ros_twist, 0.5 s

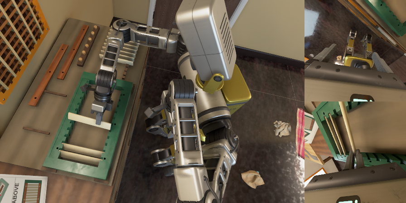R 466 0 112, 24 45 -86, -34 -79 -51, 7. L 216 103 285, 0 0 -100, 0 -100 0, 110. Base. Camera 403 340 950, -20 -42 -89, -97 20 12

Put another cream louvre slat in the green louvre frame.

right_twist: {linear: {x: 0.036, y: 0.083, z: -0.032}, angular: {x: 0.10, y: -0.05, z: 0.00}}
right_gripper: {position: 0.000}
left_twist: {linear: {x: 0.000, y: 0.000, z: 0.000}, angular: {x: 0.00, y: 0.00, z: 0.00}}
left_gripper: {position: 0.110}
cmd_vel: {linear: {x: 0.000, y: 0.000}, angular: {z: 0.000}}
